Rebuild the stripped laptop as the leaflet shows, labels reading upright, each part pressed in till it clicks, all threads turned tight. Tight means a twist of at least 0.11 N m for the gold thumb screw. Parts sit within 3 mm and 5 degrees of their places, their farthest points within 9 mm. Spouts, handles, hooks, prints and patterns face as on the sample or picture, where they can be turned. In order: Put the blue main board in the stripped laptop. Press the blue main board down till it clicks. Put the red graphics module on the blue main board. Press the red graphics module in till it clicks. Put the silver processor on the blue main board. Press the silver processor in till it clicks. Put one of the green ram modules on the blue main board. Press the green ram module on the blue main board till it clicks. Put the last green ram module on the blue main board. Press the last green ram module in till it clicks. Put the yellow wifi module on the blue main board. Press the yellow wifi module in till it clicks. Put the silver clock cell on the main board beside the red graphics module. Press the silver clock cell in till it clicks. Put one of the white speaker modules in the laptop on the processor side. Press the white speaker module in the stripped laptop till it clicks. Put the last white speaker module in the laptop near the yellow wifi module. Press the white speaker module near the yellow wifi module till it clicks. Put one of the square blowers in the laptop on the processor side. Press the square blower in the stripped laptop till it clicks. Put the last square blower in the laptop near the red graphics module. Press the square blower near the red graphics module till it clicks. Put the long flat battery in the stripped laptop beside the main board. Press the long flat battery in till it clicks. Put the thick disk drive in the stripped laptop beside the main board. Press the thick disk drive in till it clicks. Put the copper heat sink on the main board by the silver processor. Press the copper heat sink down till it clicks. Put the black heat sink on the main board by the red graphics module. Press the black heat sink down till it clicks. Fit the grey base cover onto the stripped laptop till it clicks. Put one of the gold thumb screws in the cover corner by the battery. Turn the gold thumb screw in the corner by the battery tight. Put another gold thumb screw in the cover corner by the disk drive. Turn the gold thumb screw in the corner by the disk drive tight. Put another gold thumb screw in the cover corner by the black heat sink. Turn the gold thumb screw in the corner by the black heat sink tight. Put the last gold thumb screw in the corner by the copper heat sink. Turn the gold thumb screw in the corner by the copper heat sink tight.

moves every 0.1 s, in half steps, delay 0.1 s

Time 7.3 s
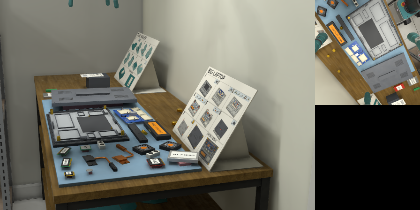C515 R447517657500600500428500569175t500404700i583548700m417548700e425474577

hold
hold
R497502503
R497510503e501512498
R497518501e501522498
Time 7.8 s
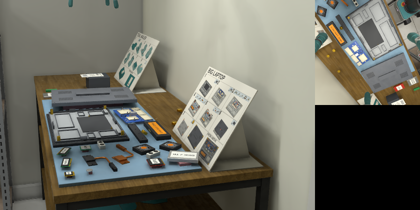C515 R447518657500600500428500569175t500404700i583548700m417548700e425474576

R496528500e501532498
R496534500e501540498
R496544500e501548498
R497552501e503554499
